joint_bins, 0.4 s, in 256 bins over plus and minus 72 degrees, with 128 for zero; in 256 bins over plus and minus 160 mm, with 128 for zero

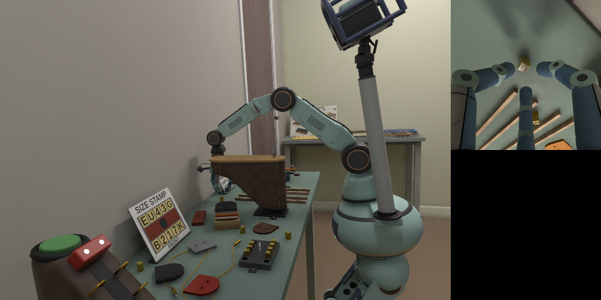R joints 1 34 80 0 58 88, 565 -14 54, -1 -1 -100, 2 -100 1, 32, tips 0 -24 146, 21 12 147, -21 12 146. Torso joints 276. Base. Camera 130 1334 485, 28 -95 -17, -96 -27 -8

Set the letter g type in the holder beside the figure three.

128 131 130 128 122 127 35 128 134 128 123 126 128 133 126 128 128 128 128 128
